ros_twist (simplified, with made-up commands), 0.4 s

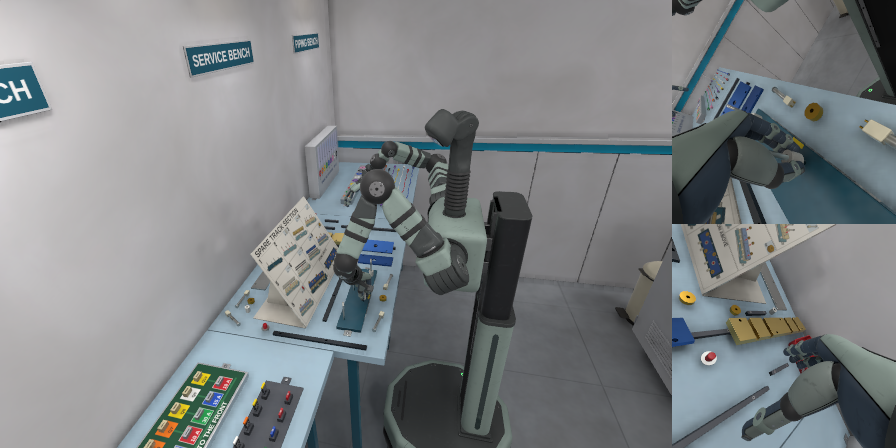R 437 -375 149, -1 -1 -100, 90 43 -1, 81, tips 13 -10 103, 18 89 104, 3 90 105, -11 90 102. L 322 105 38, 1 0 -100, 26 97 0, 8, tips 13 -27 105, 20 -47 105, 6 -49 105, -9 -36 47. Base. Camera 122 1047 842, 25 -84 -48, -97 -26 -6

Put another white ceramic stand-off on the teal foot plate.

right_twist: {linear: {x: 0.000, y: 0.000, z: 0.000}, angular: {x: 0.00, y: 0.00, z: 0.00}}
right_gripper: {position: 0.081}
right_thumb: {thumb_x: 0.000, thumb_y: 0.000, thumb_z: 0.000}
right_index: {index_x: 0.000, index_y: 0.000, index_z: 0.000}
right_middle: {middle_x: 0.000, middle_y: 0.000, middle_z: 0.000}
right_ring: {ring_x: 0.000, ring_y: 0.000, ring_z: 0.000}
left_twist: {linear: {x: 0.001, y: 0.000, z: -0.026}, angular: {x: 0.00, y: 0.00, z: 0.00}}
left_gripper: {position: 0.000}
left_thumb: {thumb_x: 0.000, thumb_y: 0.000, thumb_z: 0.000}
left_index: {index_x: 0.000, index_y: 0.000, index_z: 0.000}
left_middle: {middle_x: 0.000, middle_y: 0.000, middle_z: 0.000}
left_ring: {ring_x: 0.000, ring_y: 0.000, ring_z: 0.000}
cmd_vel: {linear: {x: 0.000, y: 0.000}, angular: {z: 0.000}}
